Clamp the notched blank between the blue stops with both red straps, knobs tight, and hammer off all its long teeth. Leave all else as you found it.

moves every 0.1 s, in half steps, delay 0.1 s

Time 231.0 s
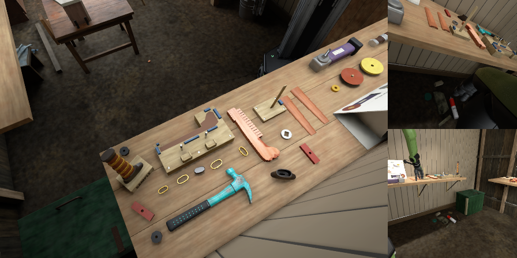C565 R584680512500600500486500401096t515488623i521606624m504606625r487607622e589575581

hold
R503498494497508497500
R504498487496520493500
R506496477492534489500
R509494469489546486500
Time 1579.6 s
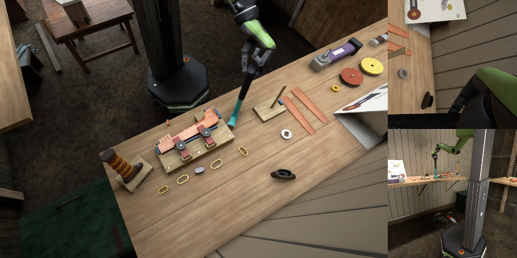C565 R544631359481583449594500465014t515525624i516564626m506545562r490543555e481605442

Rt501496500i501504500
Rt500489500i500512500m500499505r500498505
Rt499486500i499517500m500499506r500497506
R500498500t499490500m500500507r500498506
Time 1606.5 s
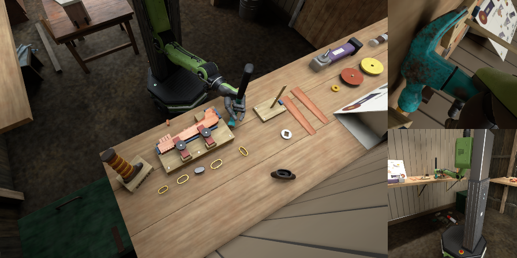C565 R540683348502512401600507503000t516550620i517559623m507541569r490538561e466681447

Rt504523485i504474486m500500497r500501497
Rt504515491i504482492
Rt503507495i503490496m500500497
Rt501498499i499498499m500500497r500501497
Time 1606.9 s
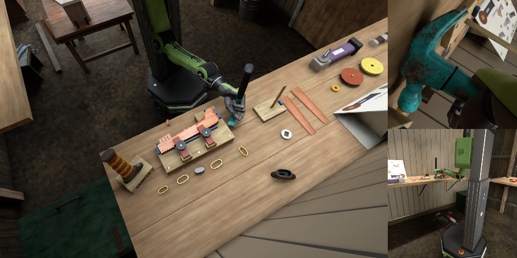C565 R540683348502512401600507503000t515553618i520559623m507541568r490538560e466681447

Rt500490502i496507502m500500497
Rt499489503i497509503
Rt500495502i499504502m500502499r500502499
Rt502516493i502482493m500502500r500502500
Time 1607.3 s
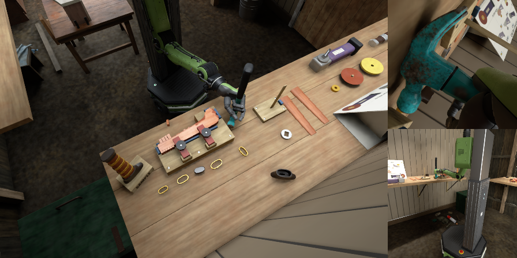C565 R540683348502512401600507503000t515544620i517565625m507540567r490538560e466681447

Rt505532482i506465482
Rt505532480i506468480
Rt504522487i505476487m500500497r500501497
Rt504513492i504483492
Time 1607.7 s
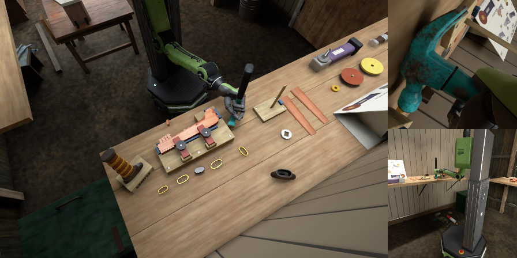C565 R540683348502512401600507503000t514553617i516558623m507541568r490538561e466681447

Rt503505497i503491497
Rt502497500i501499500m500500497r500501497
Rt499489503i497508503m500500497
Rt499488504i497510503m500501498
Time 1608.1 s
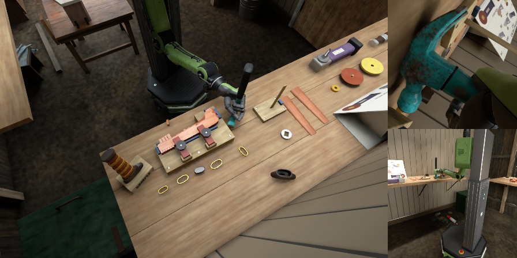C565 R540683348502512401600507503000t515551617i519559624m507540567r491538560e466681447

Rt500495503i499503501m500502500r500502500
Rt503516493i503481492m500503501
Rt505533482i506465482
Rt505532480i505468480
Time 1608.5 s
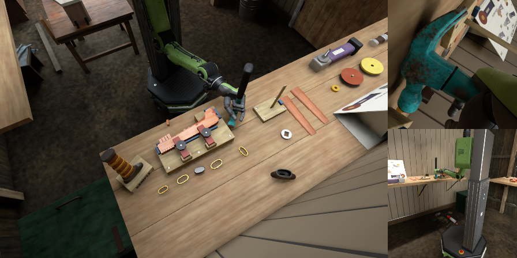C565 R540683348502512401600507503000t515546619i518560624m507540567r491538560e466681447

Rt504522487i504476487m500500497r500500497
Rt505513492i504484492
Rt504505496i503491497
Rt502497500i500499500m500500497r500501497
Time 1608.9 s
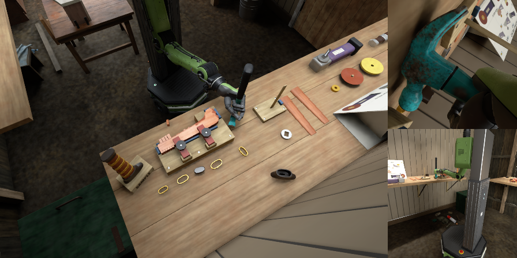C565 R540683348502512401600507503000t513553617i517558623m507540567r491538560e466681447

Rt500489503i497508503m500500497r500501497
Rt500488504i498510503m500501498r500501498
Rt500495502i499504501m500503501r499502500
Rt502517494i502482493m499503502r499502501
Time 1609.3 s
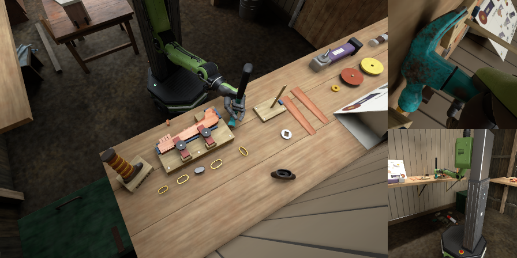C565 R540683348502512401600507503000t515542620i517566626m507539565r491538559e466681447

Rt505533483i505466482
Rt505532481i505468481m500502499r500501499
Rt504521487i504476487m500500497r500501497
R498498500t505512492i504483492m500500497
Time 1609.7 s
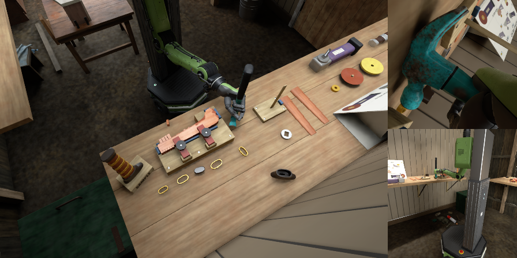C565 R540683348502512401600507503000t512553617i516558623m507541567r490539561e466681447

Rt504505497i503491497
Rt502497500i500500501m500500497r500501497
Rt500489503i496509503m500500497
Rt500488504i497510503m500501499
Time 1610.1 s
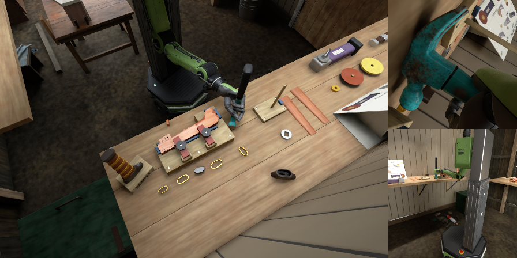C565 R540683347502512401600507503000t514550617i519560624m506540565r490538559e466681447

Rt501496502i499502500m500503501r500502500
Rt503518493i503480492m500504502
Rt505534482i506464481m500503501
Rt505531481i505469481
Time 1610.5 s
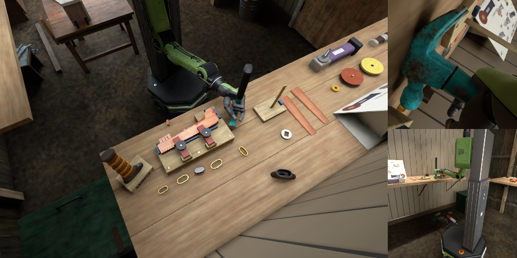C565 R540683347502512401600507503000t515550618i519558623m507541566r490539560e466681447

R500496500t504520488i503477488m500501497r500501497
R500488502t505511493i504484493
R502482502t504504497i503492498
R502476500t503496500i501501501m500500497r500501497
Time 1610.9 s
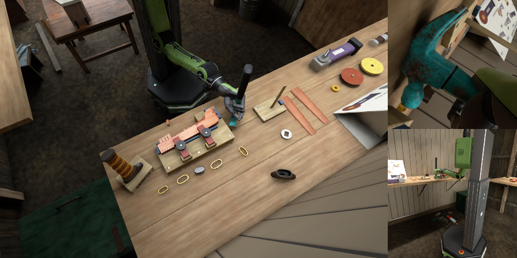C565 R540683347502512401600507503000t513553617i519558623m507541565r491539560e466681447

R502478502t501488504i497509504
Rt500488504i497510503m500502499
Rt500497502i499501500m500503502r499502500
Rt503518492i503479491m500504502
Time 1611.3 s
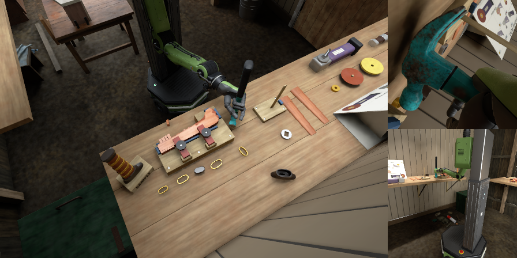C565 R540680347502511401600507503000t514542620i517567627m507540564r491539559e466680447

Rt505534481i506464480
Rt505530481i505469481m500502500
Rt505521487i504477487m500501498r500501497
Rt506513492i504485493m500500497
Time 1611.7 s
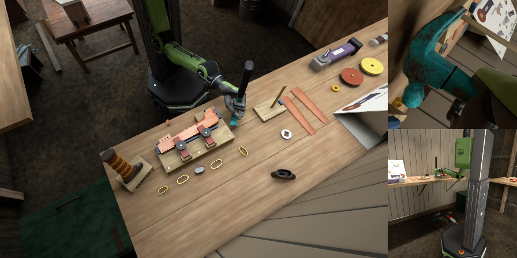C565 R540680347502510401600507503000t511553616i516556622m507542566r490539560e466680447

Rt505505496i503493497
Rt503498500i501500501r500501497
Rt501489504i496510504m500500497
Rt501487504i497512504m500501499r500501497
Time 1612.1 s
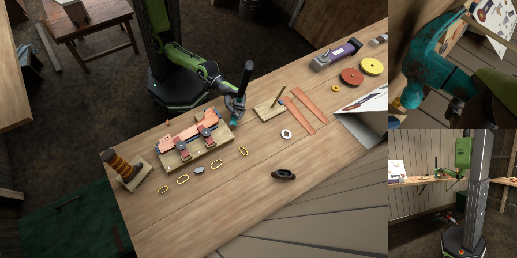C565 R540680347502510401600507503000t513551616i519558624m507540564r490539559e466680447

Rt500490504m499503501r500502499
Rt501509497i501489496m499504503r500502501
Rt504528487i504469486
Rt506536479i506463478m500502500r499501499
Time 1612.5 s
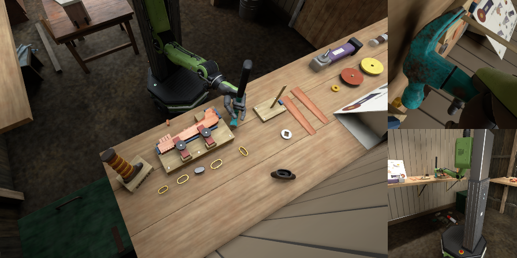C565 R540680347502510401600507503000t514547618i517560624m506542566r491539560e466680447

Rt505525484i507474484m500501498r500500497
Rt505515490i504481490m500500497
Rt504507495i504489496
Rt503499499i503496500m500500497r500501497
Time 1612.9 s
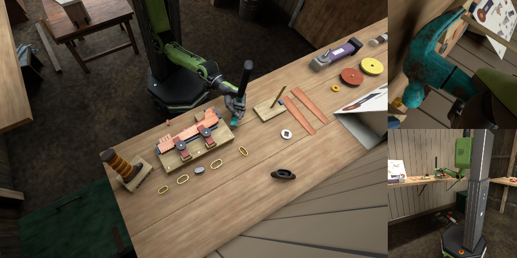C565 R540680347502510401600507503000t513553616i516558623m507541565r491539560e466680447

Rt501492503i500505503
Rt500487505i498511504r500501497
Ri498509503m500503501r499501499
Rt501507497i501490496m500504503r499502501
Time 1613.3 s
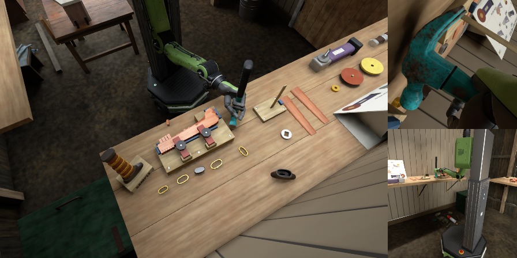C565 R540680347502510401600507503000t514543620i518567627m507540563r491538558e466680447

Rt504527486i504469485
Rt506536479i506463478m499502501r500502499
Rt505525485i507475485m500501499r500501497
Rt504515491i505482491m500500497
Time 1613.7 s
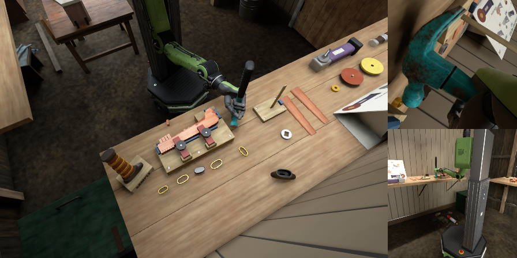C565 R540680347502510401600507503000t513553616i516558623m507542566r490540561e466680447

Rt504507495i504489496
Rt501499500i498497500m500500497r500501497
Rt500488505i493515507
Rt501484506i495518506m500501498
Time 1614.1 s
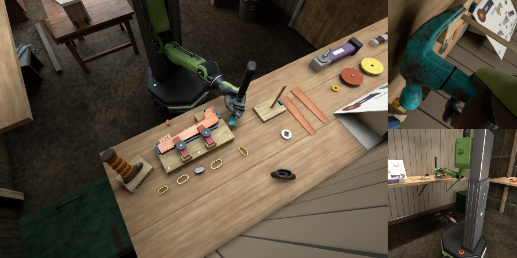C565 R540680347502510401600507503000t512554615i521552622m507541564r490539559e466680447

Rm500502501r500501499
Rt501498501i499500500m499504503r499502500
Rt503520492i503478491r499502501
Rt505534481i506463480r499502500
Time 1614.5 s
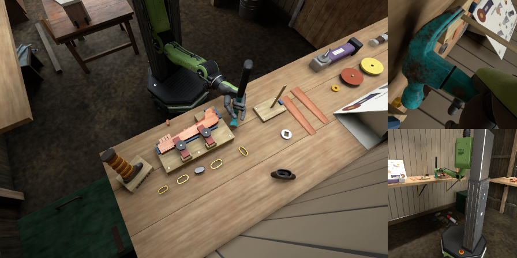C565 R540680347502510401600507503000t514543620i517565626m507541566r490539560e466680447

Rt505531481i505469480m500502499r500501498
Rt505520489i504478488m500501497
Rt506511494i504486494
Rt505504497i503494498m500500497r500501497
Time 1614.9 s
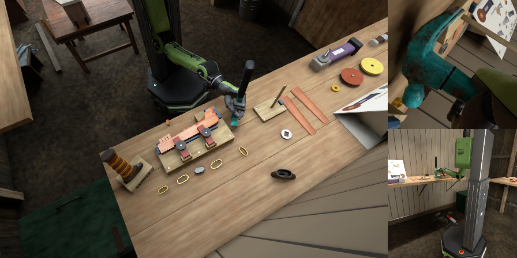C565 R540680347502510401600507503000t511553617i516556622m506542565r490540560e466680447

Rt504496501i502502502
Rt501488504i497510504m500500497r500501497
Rt500488504i497511503m500502499r500501497
Rt501497502i499501500m500503502r500502499
